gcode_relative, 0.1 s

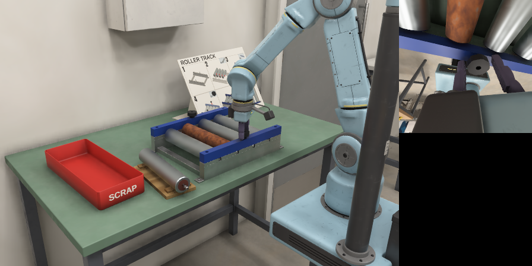R 396 113 110, 1 -2 -100, 47 -88 2, 44. Base. Camera -399 951 589, 71 -59 -38, -64 -77 -1

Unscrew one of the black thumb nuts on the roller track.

G91 G1 X3.1 Y0.8 Z-0.1 A-0.1 B0.0 C-11.4 S43.9
